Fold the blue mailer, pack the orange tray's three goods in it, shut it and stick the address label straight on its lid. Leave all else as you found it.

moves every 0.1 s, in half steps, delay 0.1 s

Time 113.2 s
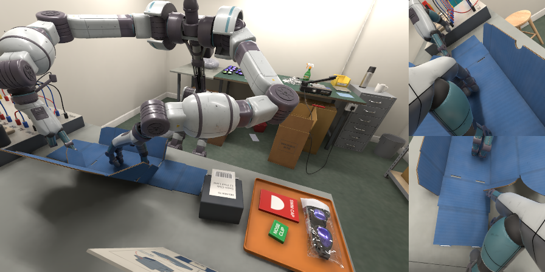C531 R367607406465589529574546450072t524526634i545683612m508554593e330517502 L443615388500600500597500474080t522492654i530392655m506392654e574557415

R530496504480474496500i495497504 L502524498t499497500i500502500m500501500
R535498491479474494500i487492511 Lt500494500i500505500m500503500
R540502482479476494500i487493509 Li500504500m500502500
R546506475483486494500i488494508e500504500 Lt500494500
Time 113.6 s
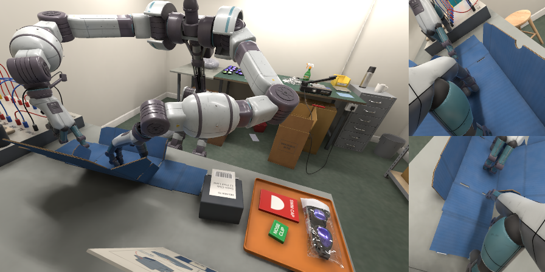C531 R374606405464593508583536458068t524526634i535675622m508554593e328518507 L443615389500600500597500474080t522493653i530393655m506393654e574557415

R548508473487498495500i492496504 Lt500495500
R546514466489504496500i499501500 Lt500496500i500502500
R537520469491504496500i508506494 Li500501500m500500501
R508508489496502499500i512505494 Lt499497500m500499500
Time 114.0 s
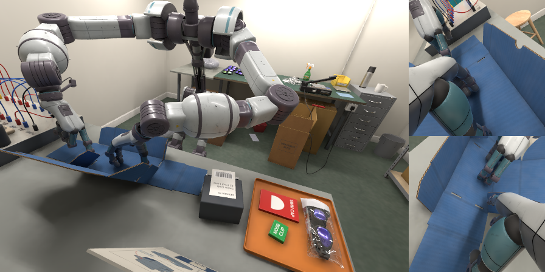C531 R383608399466594501584531456067t524526634i530672625m508554593e329519504 L443615388500600500597500474080t522494653i530393655m506393654e573557415

R479492514504498501500i512504495
R454484527512498502500i512503495 Lt499498500
R441490531518502504500i508504494e490480518 Li500501500
R442498523522512504500i501504494
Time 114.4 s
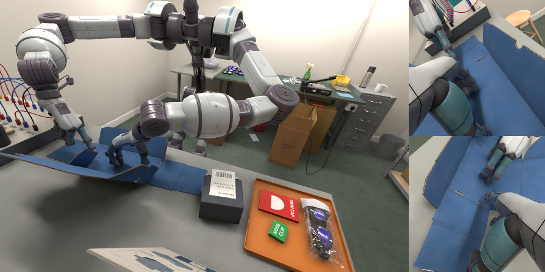C531 R376606404465593506584535458069t524526634i547676620m508554593e328518507 L443615389500600500597500474080t522494653i529392654m506393654e573557415

R451500521523520507500i494505494
R469502541513522507500i490505494
R486498567501520506500i491505494
R497494585493520505500i497503496e468486587 Lt499499500
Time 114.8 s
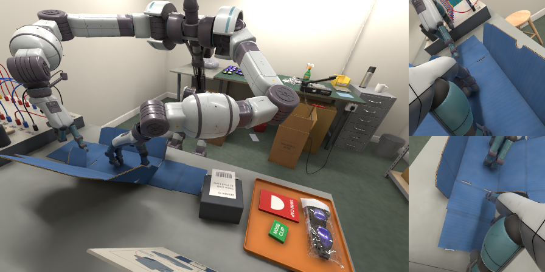C531 R369606411463591519576542451070t524526634i539679618m508554593e327516509 L443615388500600500597500474080t522493653i530392654m506393654e573557415

R503494586489524504500i500502498e471486594 Lm500499501
R508498581489532504500i502499502e475490591
R511506578491540502500
R511508574494544501500
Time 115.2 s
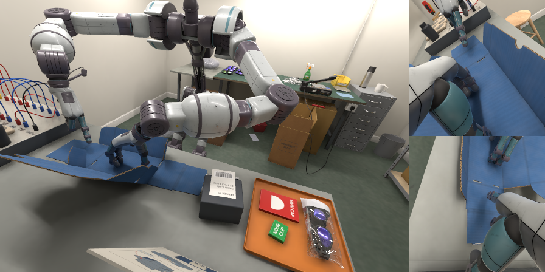C531 R371605432464591520560539430070t524526634i538680616m508554593e320514532 L443615388500600500597500474080t522494653i530392654m506393654e573557415

R511506574494546501500i500498502
R513506574494542501500
R520508573494538501500i499498502
R526508573494530501500i500499501e499502557
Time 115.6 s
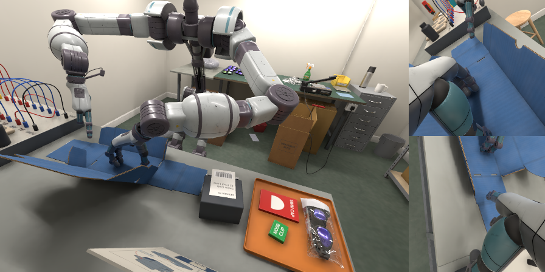C531 R374606447470592525537536414069t524526634i538678618m508554593e318515544 L443615388500600500597500474080t522494653i530392654m506393654e574557415

R532510572494524501500e497496555
R535510570492522500500
R533510566494520501500
R520506541
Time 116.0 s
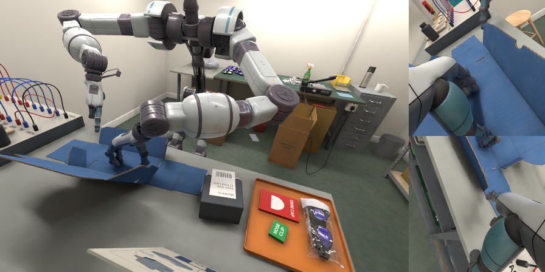C531 R381607464474593524518529406069t524526634i538677619m508554593e318516559 L443615388500600500597500474080t522494653i530392654m506393654e574557415

R507504514500502500500
L502522498500500498500
hold
hold
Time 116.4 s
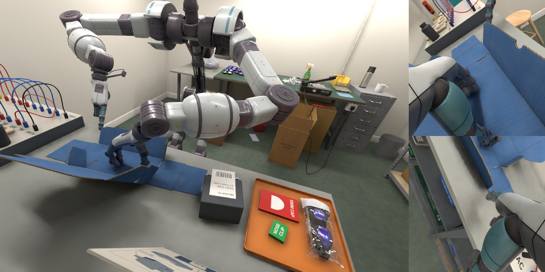C531 R383607466474594524517529406069t524526634i538677619m508554593e318516560 L443615388500600500597500475080t522494653i530392654m506393654e574557415

hold
R497502495
R497504493
hold
hold
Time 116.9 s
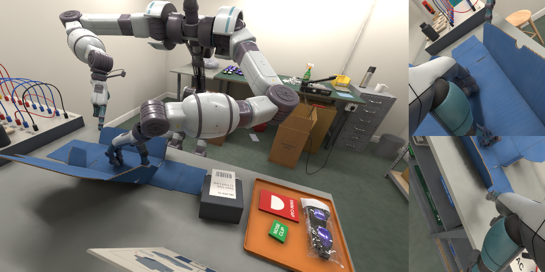C531 R382608466474594524517529406069t524526634i538677619m508554593e318516560 L443615388500600500597500475080t522494653i530392654m506393654e574557415

hold
L504488499t500492500i500505500m500505500
L504454499500498498500t500481500i500512500m500508500
L504426501502492500500t501470498i500519499m500513499e516464491
L508424512505484503500t502469495i500520498m500514498
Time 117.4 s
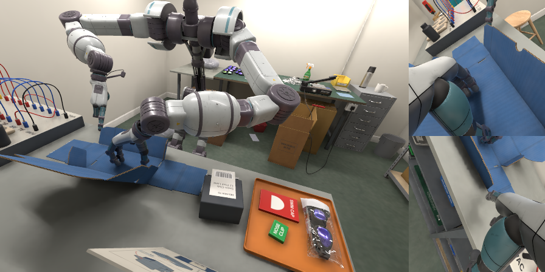C531 R382608465474593524517529406069t524526634i538677619m508554593e318516560 L443611388501600500597499475068t522486653i530398654m506397654e575555414

L513444517507480504500t499507500i500498500m500500501
L508476510506486501500t499514502i500494501m500498501
Lt498513502i500496501m500500501
L498504500t500498500i500506500m500507500
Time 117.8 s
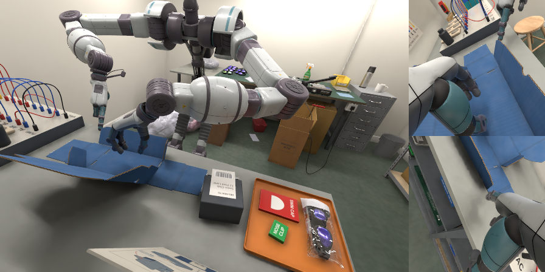C531 R382608466474594524517529406069t524526634i538677619m508554593e318516560 L445599391499600503599502487052t521477653i530405654m506403654e579550414

L500502500t500494500i500510500m500510500
Lt500495500i500504500m500510500
Li500504500m500505500
L500500500t500497500i500503500m500503500
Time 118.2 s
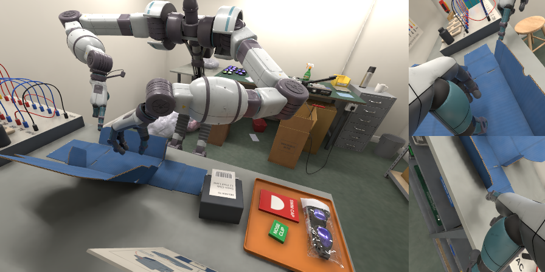C531 R382608465474593524517529406069t524526634i538677619m508554593e318516560 L445600391499600504599502487038t521472653i530413654m506415654e579550414

hold
R500500500 L500500502500498500500t500497500
R502498502 L506486511505488503500i500501500
R501498504 L512470521511476504500t501488498i500508498m500504499
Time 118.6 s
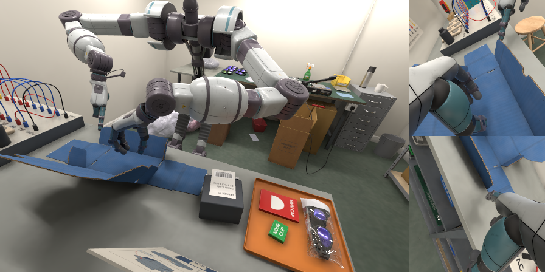C531 R382608465474593524517529406069t524526634i538677619m508554593e318516560 L445599391499600504599502487033t522470653i530417654m506416654e580550414

R501498504 L521456529515462507500t500499500i500500501m500501500
L525452538517454508500t500497500i500501500m500501500
L526452542519450508500t499504501i500496501m500498501
L524454544519450508500
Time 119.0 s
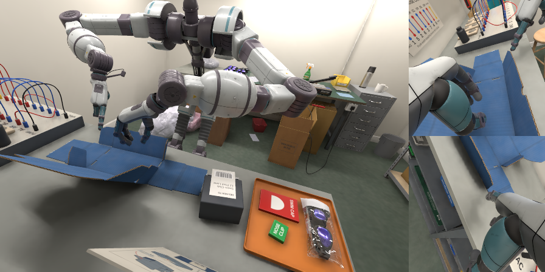C531 R382607466474594524517529406069t524526634i538677619m508554593e318516560 L449591397493599512599506513026t522465652i530419655m506418654e589549418

L519466545515448507500
L511480547509448508500
L502494549503448507500e518518520
L495506552497448504500
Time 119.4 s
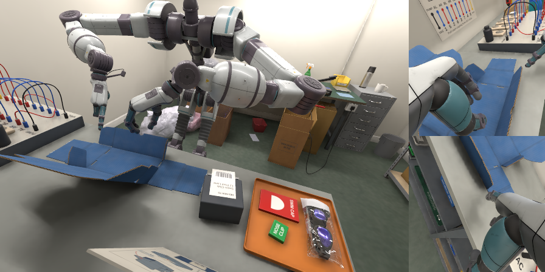C531 R382607466474594524517529406069t524526634i538677619m508554593e318516560 L452583408479596516583509555029t521467653i530417655m506417655e600549425

L492512551495446503500
L488514551495446503500
L486514548495446503500
L486518546493448503500e426576503
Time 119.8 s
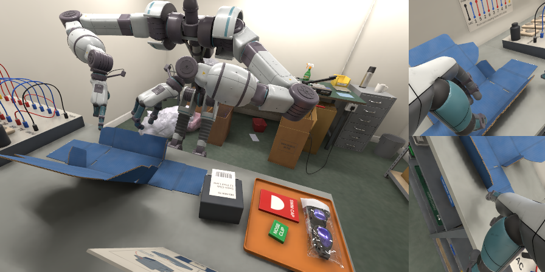C531 R382607466474593524517529406069t524526634i538677619m508554593e318516560 L450585418472596504555513583030t521467653i530417655m506417655e593563427

L485536536494452501500e423576507
L485550523494460499500e428572514
L489540512496474499500e451550510
L495518505e477520503
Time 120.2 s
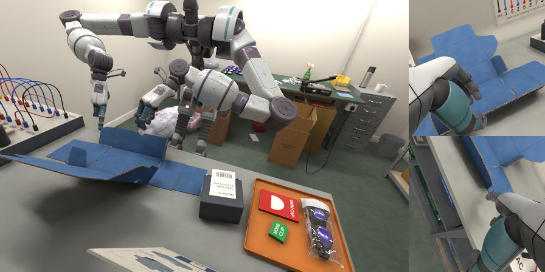C531 R382607466474593524517529406069t524526634i538677619m508554593e318516560 L448592424470595491525517595030t521467653i530417655m506417655e580576429

hold
hold
hold
L498502500
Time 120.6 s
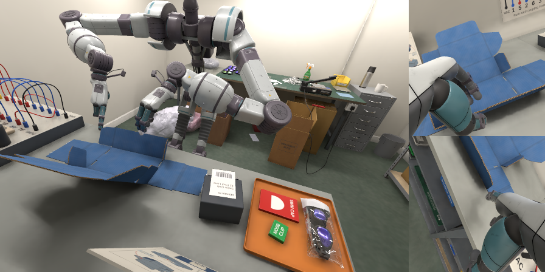C531 R382607466474593524517529406069t524526634i538677619m508554593e318516560 L448593424470595490523518596030t521467653i530417655m506417655e580577429

R500500500 L498504500
R502498502 L498504498
L498502498
hold
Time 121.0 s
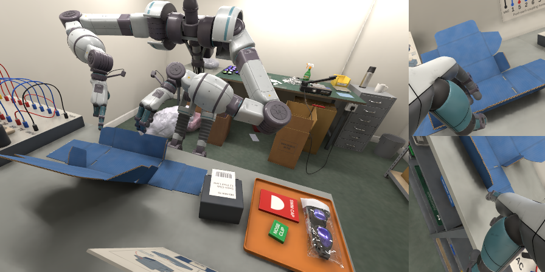C531 R382607466474593524517529406069t524526634i538677619m508554593e318516560 L447593424470595490523518596030t521467653i530417655m506417655e579577429

hold
L499524494
L498546487
L497558485e513510515
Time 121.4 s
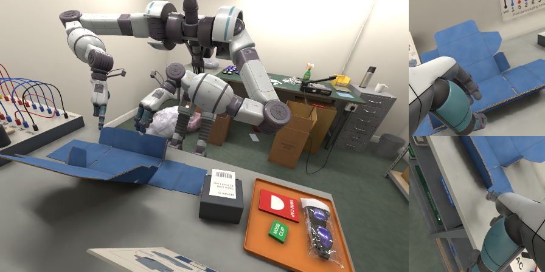C531 R382607466474593524517529406069t524526634i538677619m508554593e318516561 L447597423471595490523517596030t521467653i530417655m506417655e581578431

L497552483
L500534490
hold
hold
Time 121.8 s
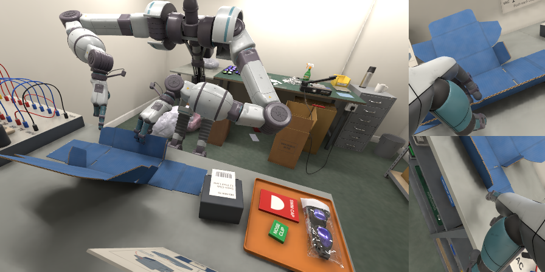C531 R383607466474593524517529406069t524526634i538677619m508554593e318516561 L446605420471595490523517596030t521467653i530417655m506417655e582579433

hold
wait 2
L500498500
hold
L502498500
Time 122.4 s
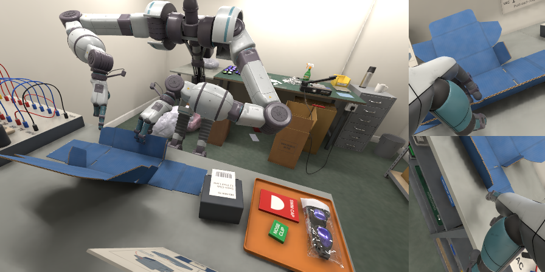C531 R383607466474593524517529406069t524526634i538677619m508554593e318516561 L447605420470595490523518596030t521467653i530417655m506417655e582579433

hold
hold
hold
L497502495502500498500t500496500i500503500m500504500
L496504489t500495500i500505500m500506500
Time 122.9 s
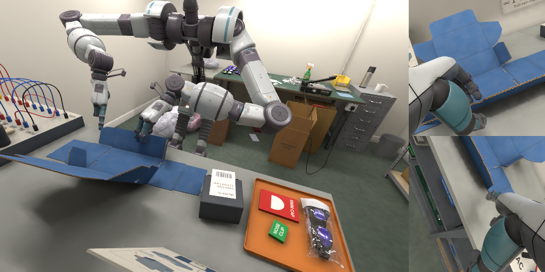C531 R383607466474593524517529406069t524526634i538677619m508554593e318516561 L447605420470595490523518596030t521467653i530417655m506417655e583579433

L497504485504498499500
L499504485504498499500t500496500i500505500m500506500
L497504487504500499500t500497500i500505500m500506500
L496504489504502499500t500497500i500505500m500506500
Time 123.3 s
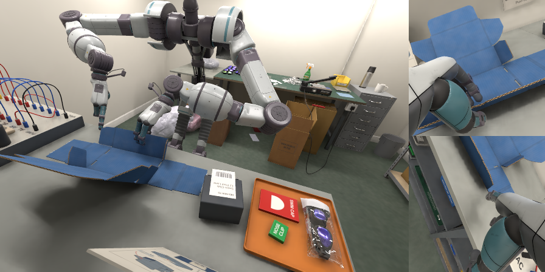C531 R383607466474593524517529406069t524526634i538677619m508554593e318516561 L446606417472596493523514596017t522461653i530423655m506424655e582579432

L498506489504500499500t500496500i500505500m500506500
L498508489t500496500i500505500m500506500
L498510491502500500500t500496500i500505500m500506500
L498510491t500501500i500506500m500501499
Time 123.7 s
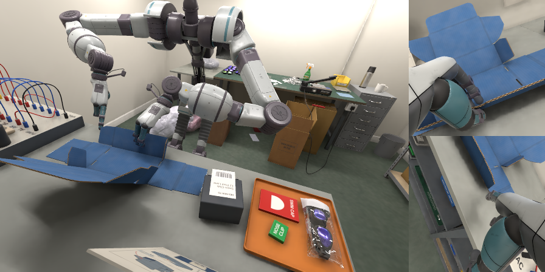C531 R383607466474593524517529406069t524526634i538677619m508554593e318516561 L445607415472596495523512597007t522458653i530429655m506431655e581578432

L500508492502500500500i500506500m500500499
L499506494t501489497i500506497m500504498
Lt502478493i500511494m500508497
L500502500t503470488i499515491m501511495
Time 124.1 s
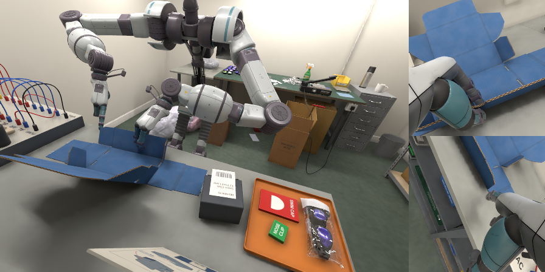C531 R383607466474593524517529406069t524526634i538677619m508554593e318516561 L445609414472596496523511597003t522458653i530435655m506432654e582578432

Lt503473489m501511495
Li499515493
Lt503475490m501512495
L500502500
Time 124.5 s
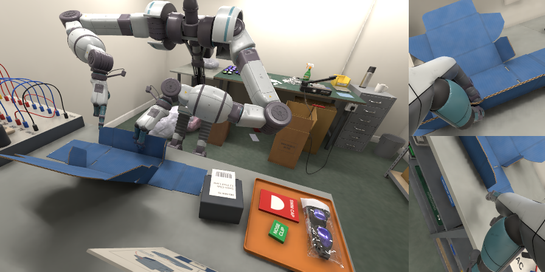C531 R383607466474593524517529406069t524526634i538677619m508554593e318516561 L445609414472596496523511597000t521453652i528436653m506433654e582578432

hold
L500506500
L500510500e500496498
L500514498
R503502496 L498518498
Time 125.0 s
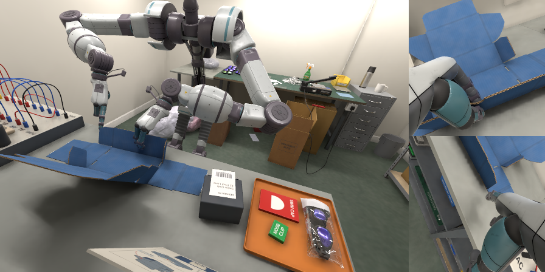C531 R383607467474593524517529406069t524526634i538677619m508554593e318516561 L445609414472596495523512597000t522453652i528436653m507434654e582578432

R517510489 L498522498502500498500
R531518480498498500500 L498524498t503474489m500510495
R538522473 L499526496
R537522471498498500500
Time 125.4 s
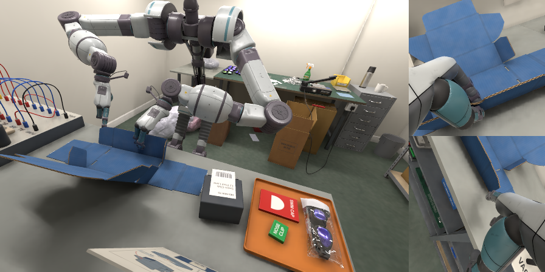C531 R387609464474594523518528406069t524526634i538677619m508554593e318517556 L445609414472596495524512596000t522454652i528436652m506434654e582578432

R519510467
R499500467
R483492464501498496500
R479488461503494495500e498484491
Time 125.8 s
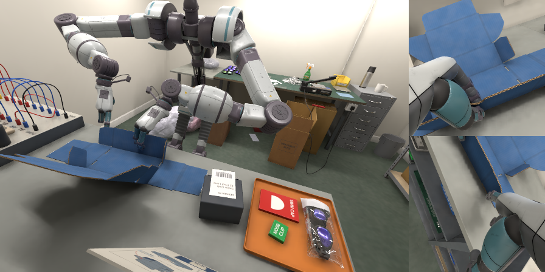C531 R390611457475594523519528406069t524526634i538677619m508554593e319520547 L445609413472596495524512596000t521454652i528437652m506435653e582578432

R480486457506492493500e499482484
R483486454506492493500i499500500
R488486451508492491500
R494486450508488491500i498502498
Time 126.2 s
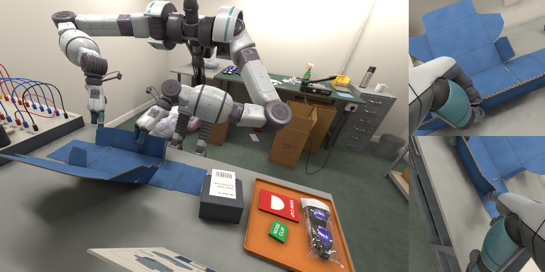C531 R387608450477594525526531408069t524526634i538676620m508554593e319517543 L445609413472596495524512596000t521454652i528437652m506435653e582578432

R497488446508480491500i497503497
R496490442508474491500i498503496 L500524498
R500492441508470491500i499503496
R503496444507468493500i502502497e509490445
